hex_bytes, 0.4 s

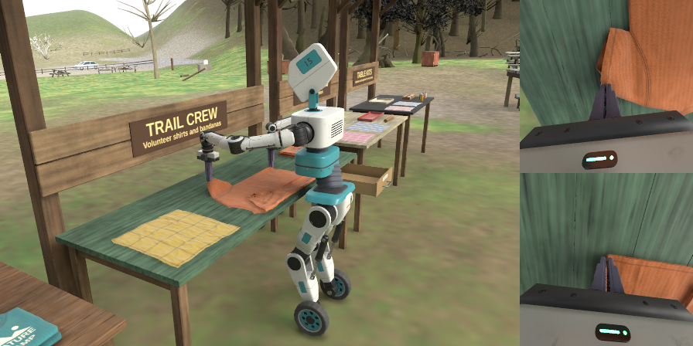R 59 820 2664, -1 100 1, 86 1 -51, 4. L -312 780 2283, 0 100 0, 85 0 -52, 2. Base. Camera 1654, -1 31 95, 100 2 0

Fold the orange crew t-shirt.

7FE84F77E83A7F281AF4D7FB8C76BA7D580C802F7E800800800
